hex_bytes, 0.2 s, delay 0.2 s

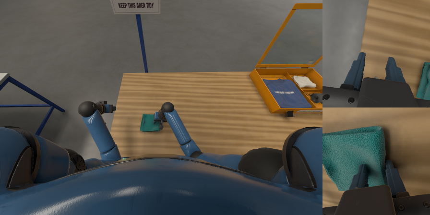R -31 765 311, -31 95 -1, 95 31 4, 35. L -337 627 353, 0 86 50, 100 0 1, 40. Base. Head 0 60. Camera 788, 0 87 50, 100 0 0

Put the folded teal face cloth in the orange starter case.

7F77EE811800800800C1880080080080080080091D800800800800800
